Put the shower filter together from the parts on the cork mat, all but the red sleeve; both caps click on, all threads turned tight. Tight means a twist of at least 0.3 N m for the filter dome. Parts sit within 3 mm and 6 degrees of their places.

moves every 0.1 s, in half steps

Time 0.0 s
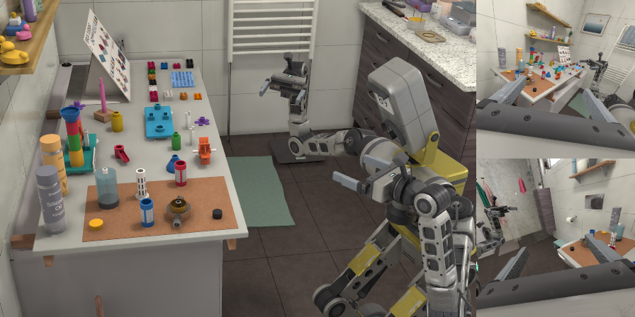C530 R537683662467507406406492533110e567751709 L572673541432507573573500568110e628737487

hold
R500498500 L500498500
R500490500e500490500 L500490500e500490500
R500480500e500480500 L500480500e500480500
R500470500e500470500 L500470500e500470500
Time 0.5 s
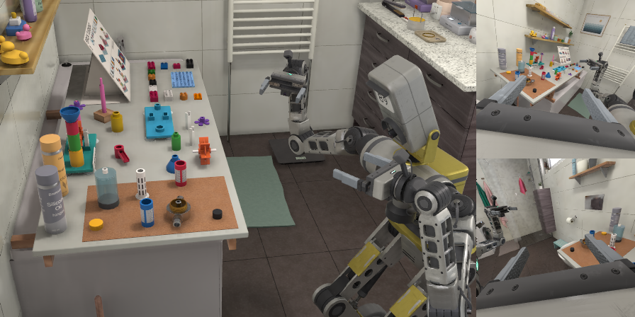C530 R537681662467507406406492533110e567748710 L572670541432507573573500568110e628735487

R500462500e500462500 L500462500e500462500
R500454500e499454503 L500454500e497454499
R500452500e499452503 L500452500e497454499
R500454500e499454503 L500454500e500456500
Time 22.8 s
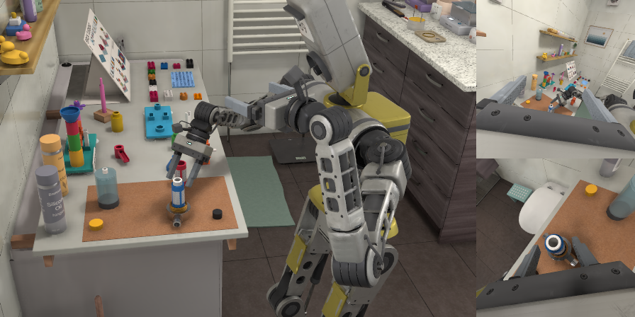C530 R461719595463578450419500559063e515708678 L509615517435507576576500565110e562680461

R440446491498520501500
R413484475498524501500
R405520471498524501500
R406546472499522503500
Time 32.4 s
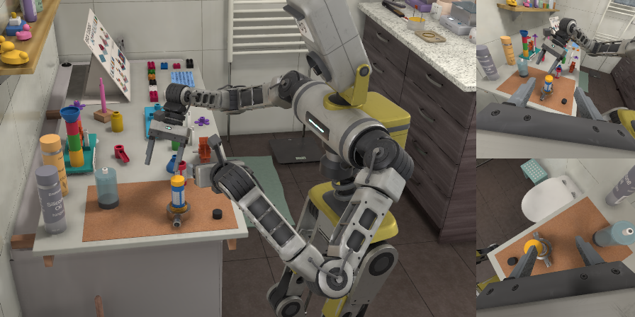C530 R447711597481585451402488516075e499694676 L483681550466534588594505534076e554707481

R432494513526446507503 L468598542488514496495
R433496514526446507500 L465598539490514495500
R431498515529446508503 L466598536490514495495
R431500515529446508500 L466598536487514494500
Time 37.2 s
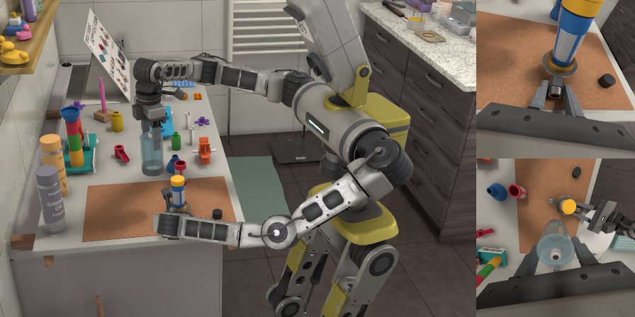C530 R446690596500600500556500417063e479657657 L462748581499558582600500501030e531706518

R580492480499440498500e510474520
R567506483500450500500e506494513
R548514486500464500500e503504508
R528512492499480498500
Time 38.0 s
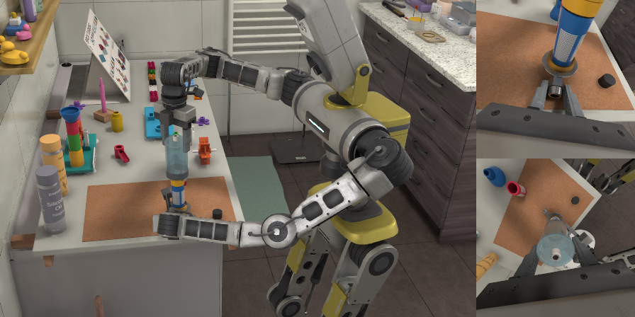C530 R461691593500600499584499446063e480655660 L462748581499558582600500501030e531705518

R499530498503500501500
R500548500
R500560500
R500566500
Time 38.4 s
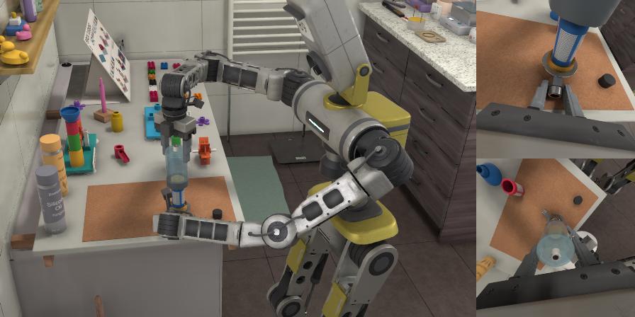C530 R461701592500600500584500446063e480659661 L462748581499558582600500501030e531705518

R501564502
R501558502
R500548500
R500534500
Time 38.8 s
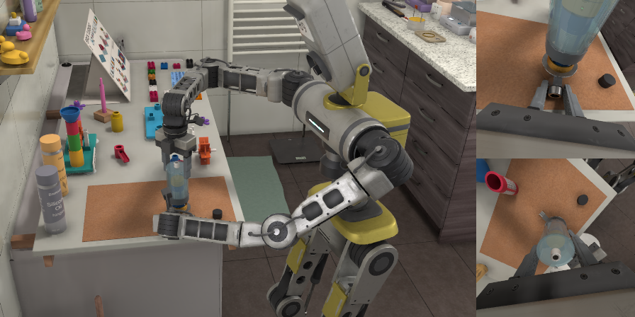C530 R461714593500600500584500446063e480664662 L462748581499558582600500501030e531705518

R500522500
R500516500
R500514500
hold
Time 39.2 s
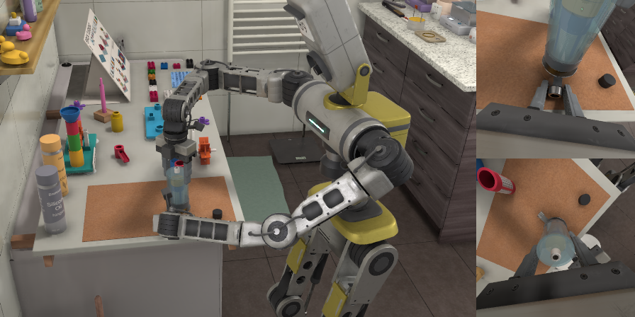C530 R461718593500600500584500446063e481665662 L462748581499558581600500502030e531705518

hold
R499510498500522500500
R499510498500548500500
R499510498500576500500e499496498
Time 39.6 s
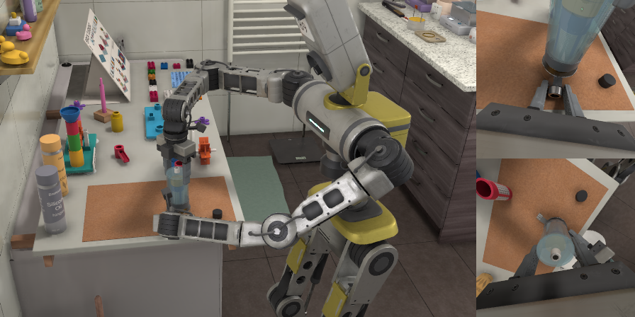C530 R461718593500600500573500432063e481666662 L462748581499558581600500502030e531705518

R499510498500596500500
R499510498500604500500
R499510498500606500500
R499510498500608500500
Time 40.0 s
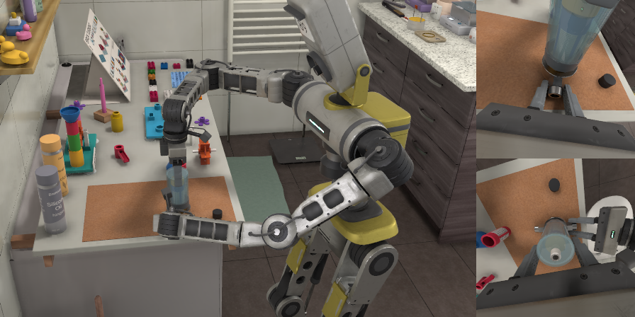C530 R461718593500600500508500400063e481665662 L462748581499558581600500502030e531705518

R499510498500608500500
R499510498500606500500
R499510498500606500500
R499510498499608498500
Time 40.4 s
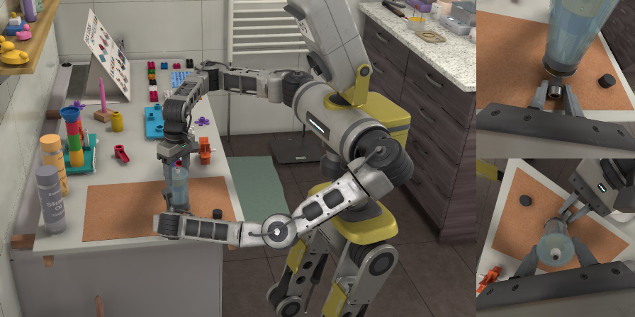C530 R461718593500600500434500425063e481666662 L462748581499558581600500502030e531705518

R499510498499608498500e500500500
R499510498499608498500e500498500
R499510498499606498500
R499510498499606498500
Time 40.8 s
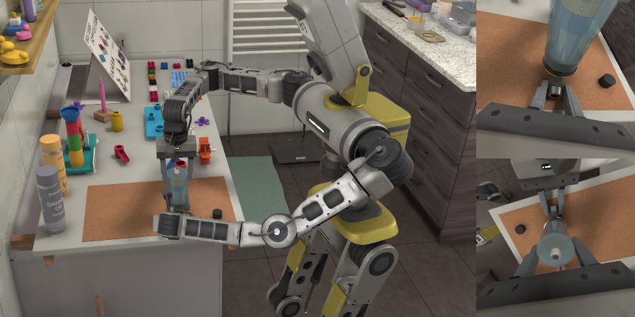C530 R461718593500600500400500496063e481666662 L462748581499558581600500502030e531705518

R499510498499608498500
R499510498499608498500
R499510498500608500500
R499510498500608500500
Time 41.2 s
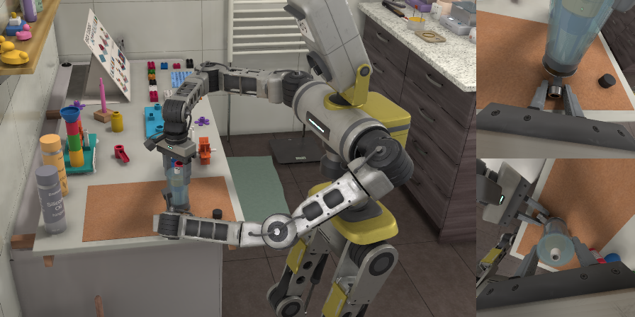C530 R461718593500600500428500569063e481667662 L462748581499558581600500502030e531705518

R499510498500606500500e500500500
R499510498500606500500
R499510498500608500500
R499510498500608500500
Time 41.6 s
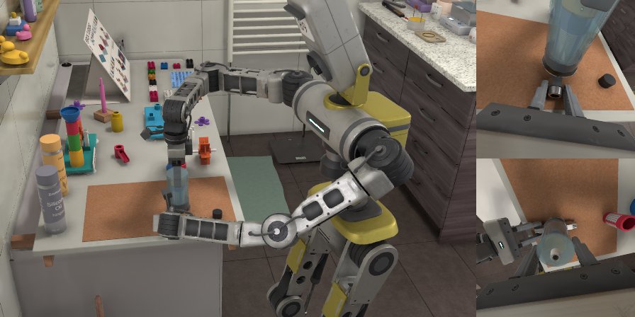C530 R461718593500600500499500600063e481667662 L462748581499558581600500502030e531705518

R499510498500606500500
R499510498500606500500
R499510498500608500500
R499510498500608500500e500502500
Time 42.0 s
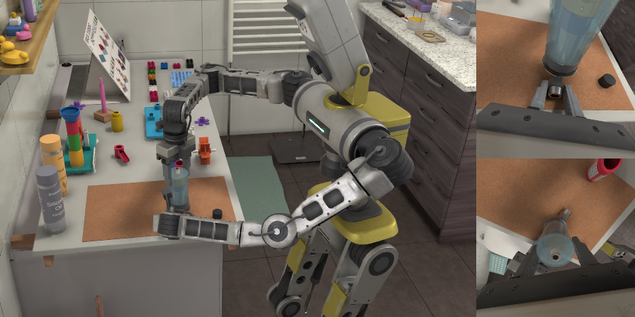C530 R461718593500600500571500570063e481668662 L462748581499558581600500502030e531705518

R499510498500604500500
R499510498500582500500
R499510498500556500500
R499510498500530500500
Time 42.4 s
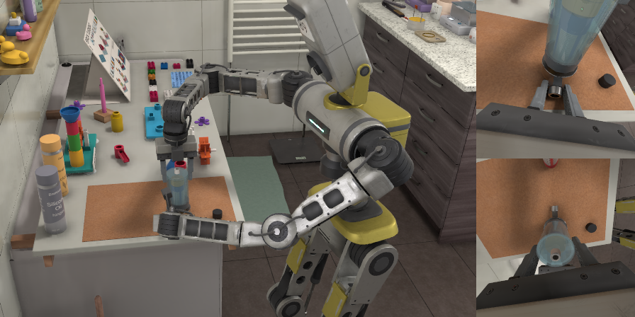C530 R461718593500600500599500517063e481668662 L462748581499558581600500502030e531705518

R499510498500512500500
hold
hold
R499504498
R499502498500500500514
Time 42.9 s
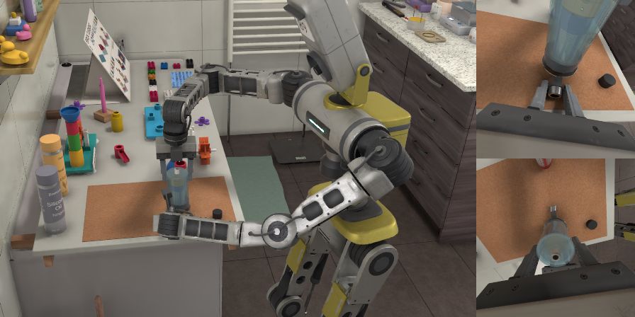C530 R461718593500600500599500512063e481669662 L462748581499558581600500502030e531705518

R499500498500498500500
R499500498500492500500
R500498500500474500500
R500498500500454500500
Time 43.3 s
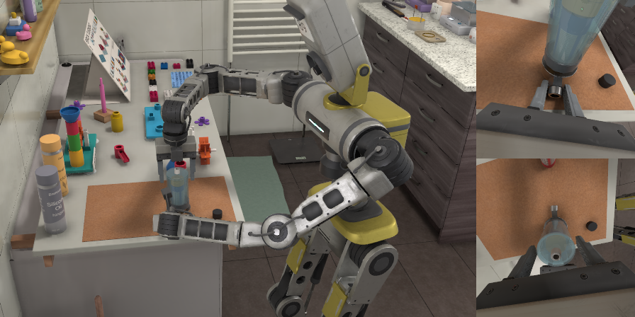C530 R461718592500600500598500521077e481668662 L462748581499558581600500501030e531705518

R500500500500426500500
R500500500500404500500
R500500500500396500500e500492504
R500500500498394501500
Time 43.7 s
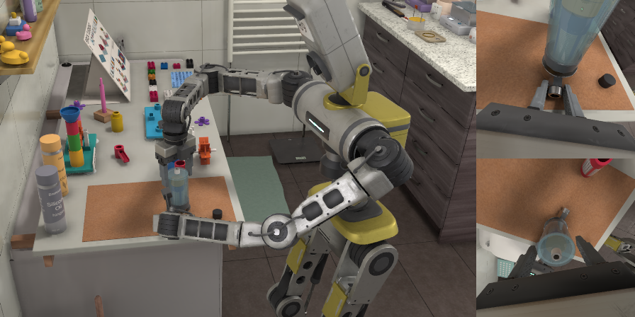C530 R461718592500600500564500577077e481668662 L462748581499558581600500501030e531705518

R500500500498392501500
R501500502500392500500
R500500500500392500500
R500500500500392500500
